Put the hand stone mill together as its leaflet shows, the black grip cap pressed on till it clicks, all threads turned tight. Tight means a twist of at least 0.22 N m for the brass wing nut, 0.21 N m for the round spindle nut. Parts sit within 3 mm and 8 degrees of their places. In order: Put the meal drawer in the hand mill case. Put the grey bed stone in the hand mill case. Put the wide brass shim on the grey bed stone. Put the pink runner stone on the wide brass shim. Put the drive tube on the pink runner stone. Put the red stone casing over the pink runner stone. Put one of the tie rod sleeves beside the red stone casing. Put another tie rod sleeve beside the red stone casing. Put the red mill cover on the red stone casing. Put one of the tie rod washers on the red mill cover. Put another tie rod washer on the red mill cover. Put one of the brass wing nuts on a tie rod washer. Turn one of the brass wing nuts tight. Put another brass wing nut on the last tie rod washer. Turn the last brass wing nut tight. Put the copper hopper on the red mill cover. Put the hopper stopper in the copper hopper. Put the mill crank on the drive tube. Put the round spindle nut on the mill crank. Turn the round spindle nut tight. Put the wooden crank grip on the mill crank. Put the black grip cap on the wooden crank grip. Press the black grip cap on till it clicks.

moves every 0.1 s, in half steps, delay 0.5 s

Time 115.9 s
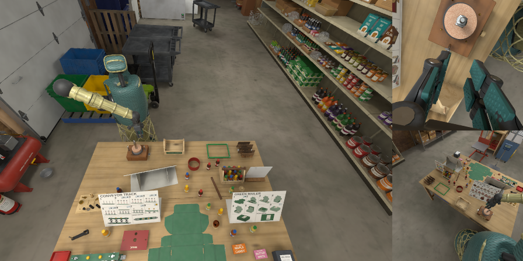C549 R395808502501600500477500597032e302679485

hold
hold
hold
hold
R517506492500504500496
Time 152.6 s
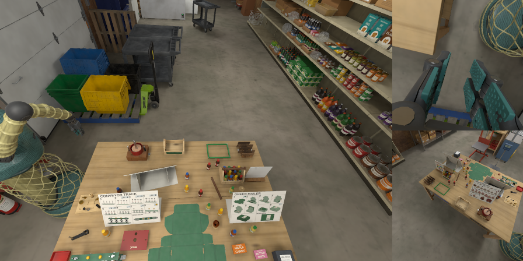C549 R247830512500600500400500506032e256685427

B534497427
B532497432
B530498438
B527498444
R499500504 B524498449
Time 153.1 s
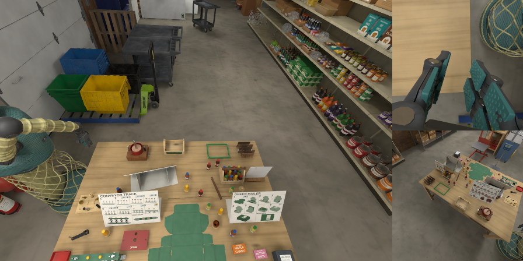C549 R273830482500600500406500534032e258685401

B521498457
B517499464
B513499472
B510499478
B507499486
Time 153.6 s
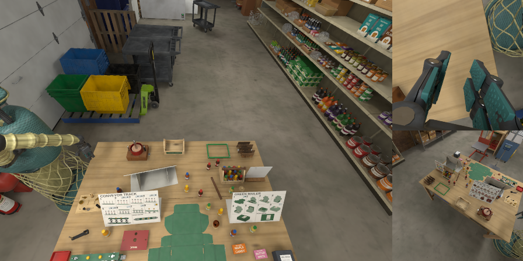C549 R290830448500600500419499558032e253685372

R501500502
hold
hold
hold
hold
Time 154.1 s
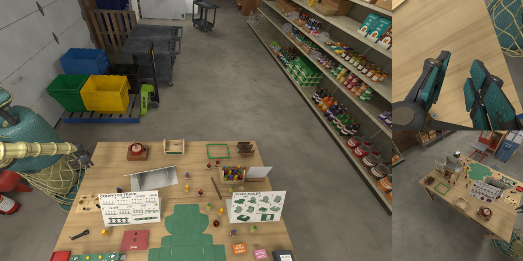C549 R293830433500600500425500566032e249685364

R509502482500490500528 B500500500
R517506461500478500500
R528510435500464500500
R537512415500452500500e486552405
R542514405500448500500e482562398
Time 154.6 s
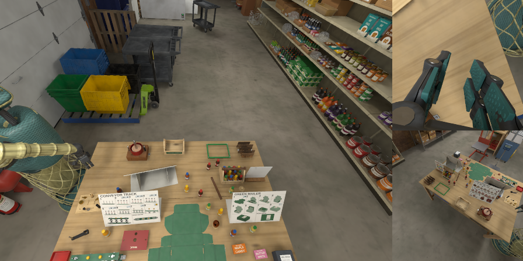C549 R294830432500600500426500567032e249685363

R545516402500446500500
R545516402500444500500
R545514402501444498500
R545516402499444498500e472558426
R545516400499444498500e474558433
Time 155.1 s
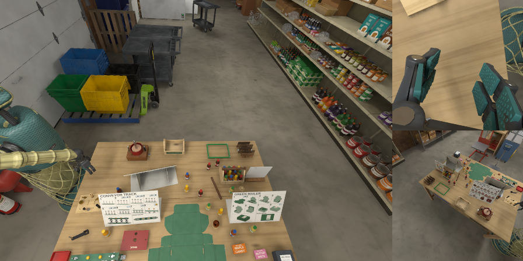C549 R300832420500600500411500546060e248693348

R541518407498448499500e479552445
R538520419498454499500
R526524443498466499500
R515524467499480498500
R507516489
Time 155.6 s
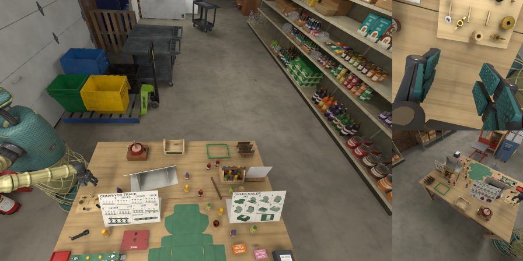C549 R313837390500600501400500491060e239713321

R502504499
R499500502500500500500
hold
hold
R504518485500504500474
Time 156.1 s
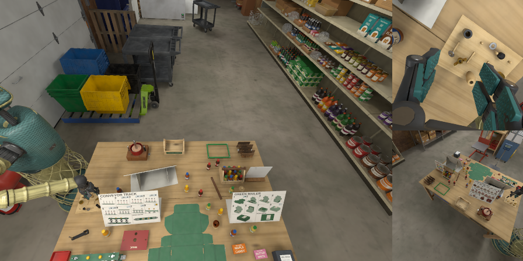C549 R320842374500600500408500461060e237721315

R506538469498506499500
R506546462498506499500e504528486
R505540466500506500500
R501524480
R499508496
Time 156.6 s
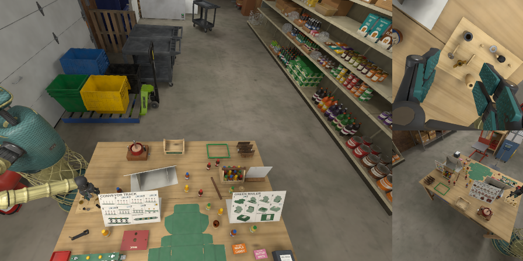C549 R320843373500600500408500461060e238722314

hold
hold
R500522500
R500548500
R501560502
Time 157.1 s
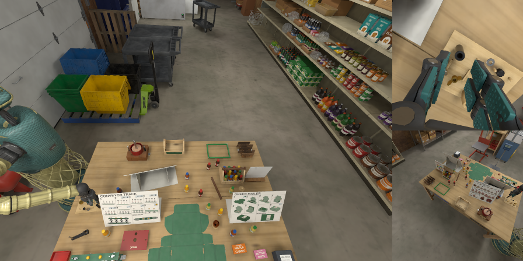C549 R322853365500600500406500465034e239727312

R501556504e526526505
R499540502e518520503
R498526501e512514501
R500512500e504508499
hold
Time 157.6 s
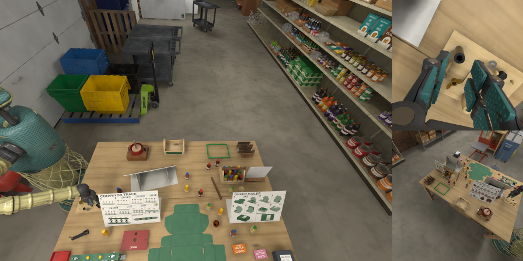C549 R322858365500600500406500465034e241729313

hold
R499498502500500500473
hold
hold
hold
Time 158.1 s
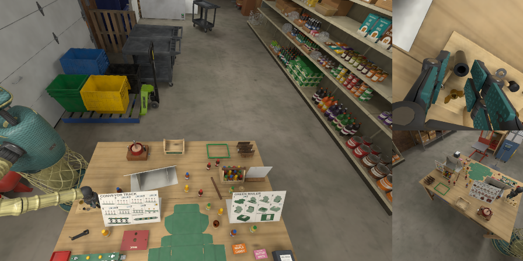C549 R322868366500600500406500465034e246733313

hold
hold
R500480500
R499458502
R499440504
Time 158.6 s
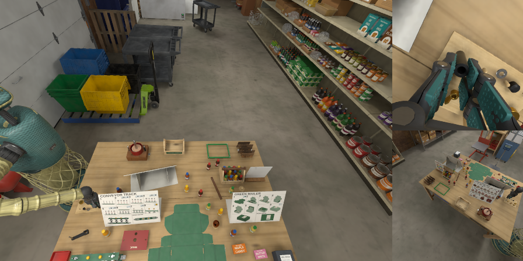C549 R322868366500600500406500465016e246734313

R501432511498498499500e476472498
R506422531500492500500
R513416553499484502500
R520424582499478502500e523462539
R524440606499472502500e543470549
R525460616500468500500e556478556
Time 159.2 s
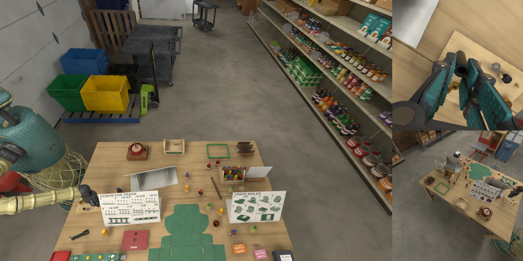C549 R322858366500600500406500465016e242729313

R527474619500466500500e562486562
R528482621502468501500e566494565
R528482619502468501500e563496566
R528482621502466499500e562498570
R528484621502466499500e562502572
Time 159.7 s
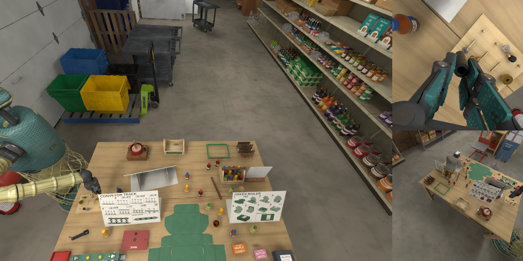C549 R327839389500600499417499445016e248719324

R528484619501468498500e559504574
R528484619500468500500e557508575
R528484619502466501500e554510578
R528484619502466499500e551510580
R528484619502468499500e549512581
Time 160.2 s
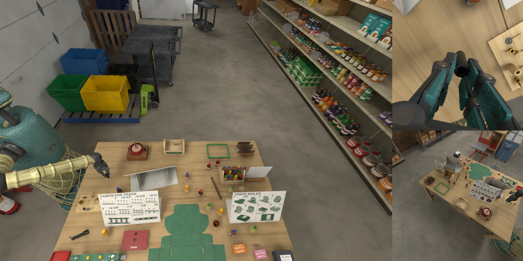C549 R333834418500600499435499424016e262717339

R530482620501468498500e548516585
R531484618500466500500e543520586
R530484620501466498500e540522589
R528484619501468498500e538524591
R528484615502468499500
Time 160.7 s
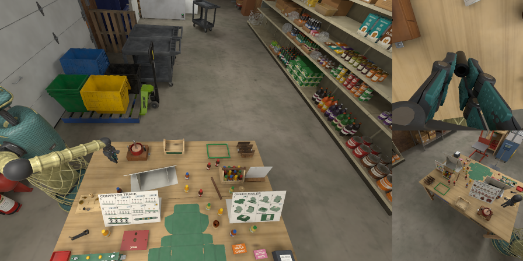C549 R342829454500600500465500406016e280720365

R526492604502470499500
R523502585500476500500
R514512555501486498500
R507520527501492498500e511522520
R502514507
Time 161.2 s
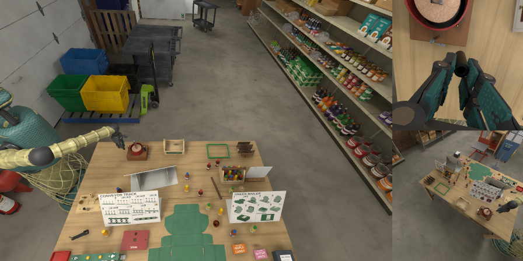C549 R350825486500600499495499400016e291726390

hold
hold
R498500499
hold
hold
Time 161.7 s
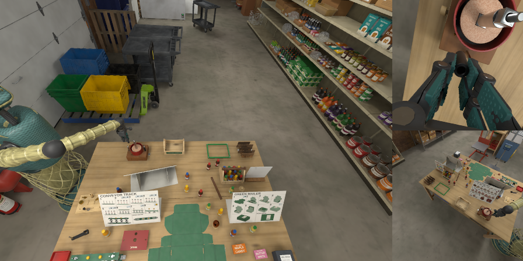C549 R353828499500600499508499400016e295731402

R501500498
R501500498
hold
hold
hold
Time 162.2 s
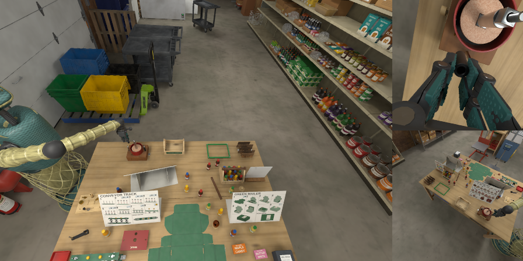C549 R353828499501600499508499400016e295731402

R496502493
R493504486
R493502480502500501500
R492502477
R491502479
R494504484499500502500
R496504491
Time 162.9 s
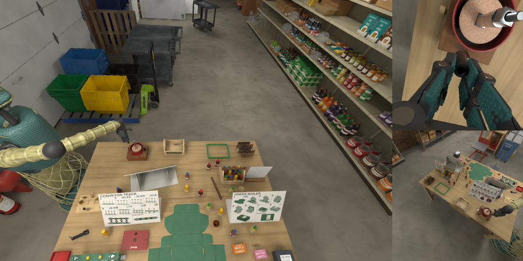C549 R353828498501600499508499400016e295731400

R497504495
R499504498
R500506500
R500506500
R500508500
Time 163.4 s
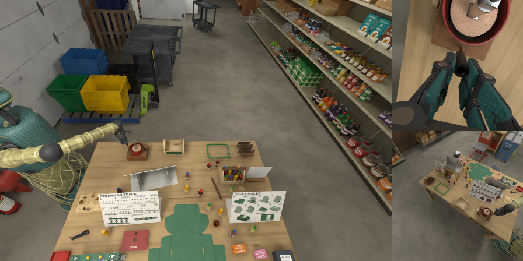C549 R351829493500600500508500400016e294730395

R500508500
R499506502
hold
R500502500
hold
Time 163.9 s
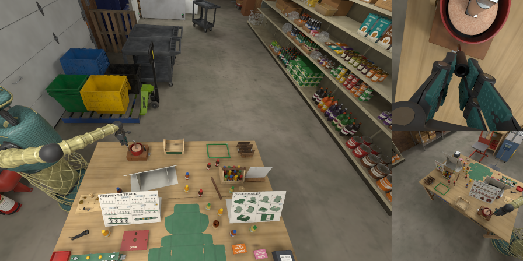C549 R351831492500600500508500400016e294731395

hold
R500518500
R500540500e508522500
R500558500e512532503
R500564500e513534506
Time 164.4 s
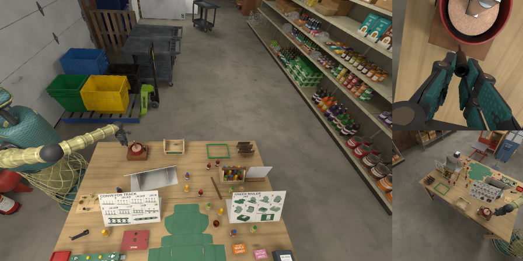C549 R351832492500600500508500400016e295731395

R498562499e511532505
R500554500
R500538500
R500522500501500498515
hold
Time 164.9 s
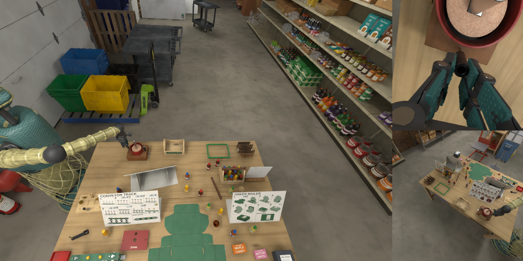C549 R351841492499600500508500400016e296736396

hold
R500498500
R500500500
hold
hold
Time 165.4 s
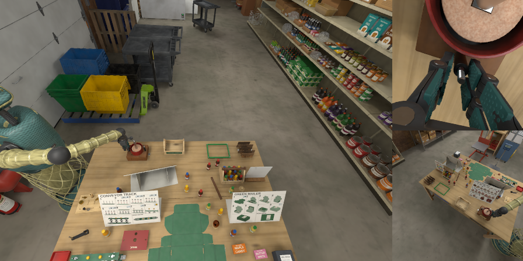C549 R351852492500600500508500400030e299742398

hold
hold
hold
R499498502
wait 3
R500476500
R500448500
R500424500e487466486
R498412499500502500500e485462486
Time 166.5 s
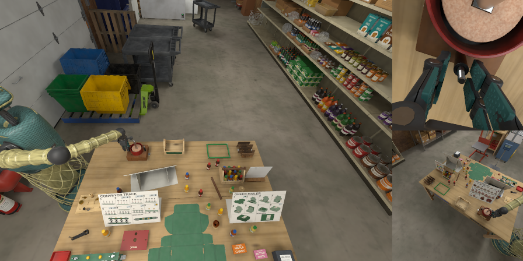C549 R351852492500600500508500400032e299742398

R502394494500506500500e477446484
R503382488500512500500e471438484
R507382475501526498500e465434476
R513390460501538496500e462434471
R519410445502550494500e461438467
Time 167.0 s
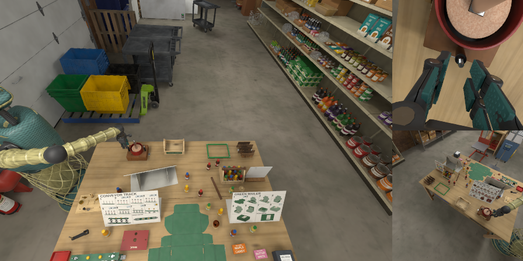C549 R351840492501600500508500400032e297737396

R521430437502560494500e459442466
R520450431502566492500e459448466
R521462429504568491500e461454467
R521476427504568491500e463460467
R522486423506570491540e466464470
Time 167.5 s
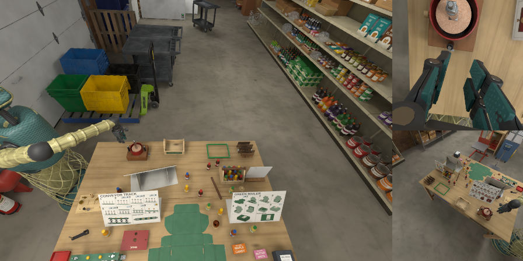C549 R353810486503600501485502401032e288720390

R522496425508570492540e468468473
R523498428509570490540e467470475
R523498428511570490540
R522498425513570491523
R522500425513570491500
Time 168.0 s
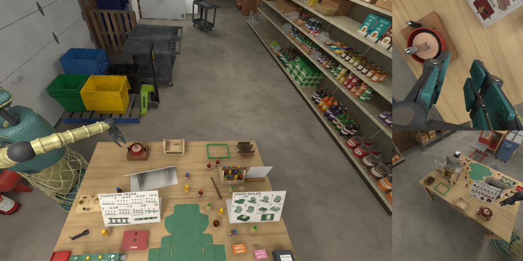C549 R359799466512599501430509429032e278707381

R522498425513570491500e471476484
R521498427515568491500e473480485
R522500425517570490500e474480487
R522500425517568490500
R522498425519568491500
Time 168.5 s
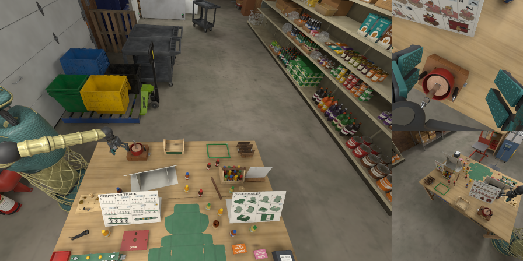C549 R365799446520598501403520488099e269699374

R521498427519568491500
R521498427521566491500e481484495
R521500427523566492500e484488492
R524500424523568490500e485488496
R524500426525568490500
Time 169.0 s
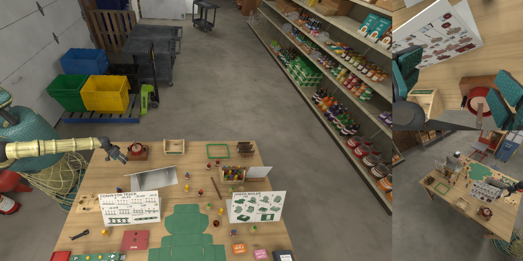C549 R372799424530596501422524559099e261692369

R521498427525564490500
R521498427525564490500
R522498425527566491500
R522498425529564491500
R522500425531564492500
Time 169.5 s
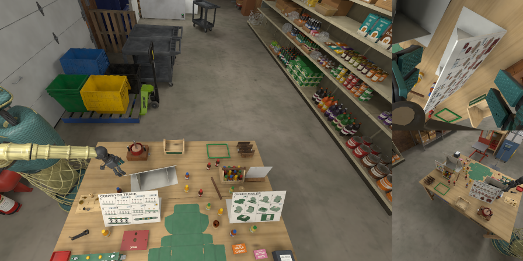C549 R378799405537593501469512594099e257689368

R522500425532562490500e499504489
R521500427532562490500e499506487
R522500425534562490500
R521498427536560491500
R523498428536560491500
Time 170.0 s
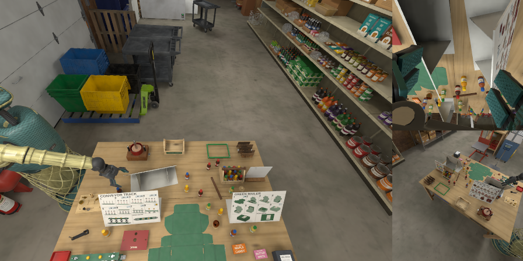C549 R384798385545589501529485594099e255687368

R521498427536560491500
R522498425537560491500
R521500427540558490500
R522502425540558490500
R522502425540556490500
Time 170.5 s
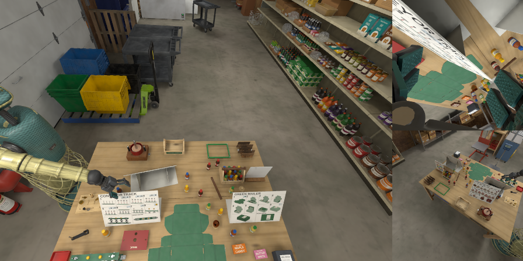C549 R390798363553585501574453548099e255690363

R523502428542556490500
R521508427542556490500
R521516427544554491500e508538461
R523524429544552491500e510544455
R521534427544550491500e511548457
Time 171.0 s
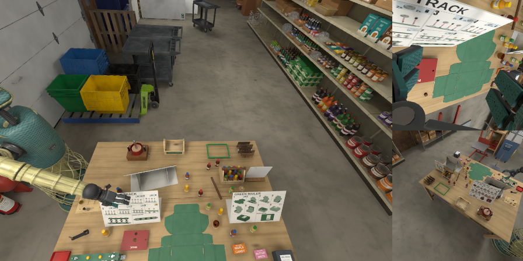C549 R396799344560580501580441489099e257694359

R520542431544550489500
R519554435544548491500
R518566439541544492500
R517584444537538491500
R515598452533532492500
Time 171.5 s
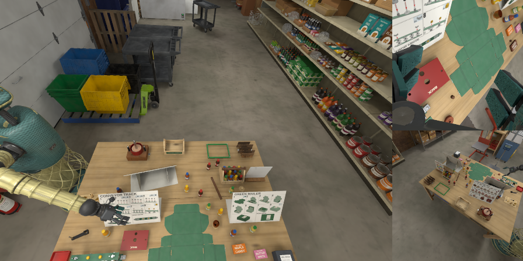C549 R403804322567575501551456426099e260706348

R511612459527526493500
R508620469520522495500
R505624481514514495500
R503616490509508496500
R499592496
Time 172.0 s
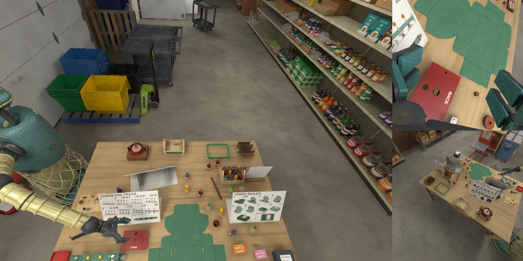C549 R407821307572570501517485403099e265721339

R500560500501502498500
R499526504
hold
R499498504
hold
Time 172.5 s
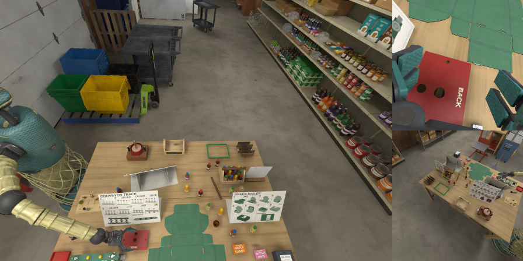C549 R409852300574567501501501400099e269747329

hold
hold
hold
R499498504
hold
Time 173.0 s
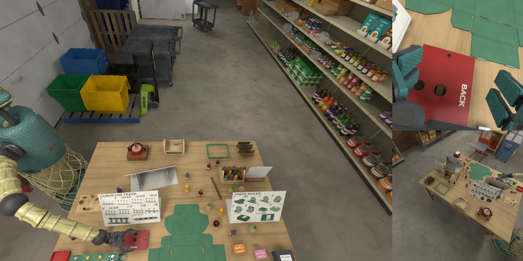C549 R409858300574567501501500400099e270753327

hold
hold
R503518503
R507540504
R505554503500498500500
R504550501
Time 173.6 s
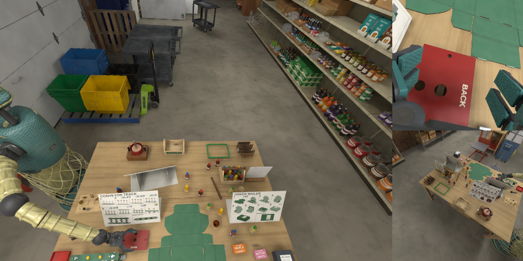C549 R409858300574567501501500400099e270753327

R500538500
R499522502
R499510502
hold
hold
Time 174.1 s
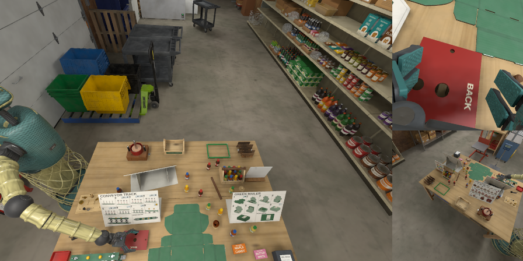C549 R411867301574567501502500400099e271760327

R499498502500500500481
hold
hold
hold
hold
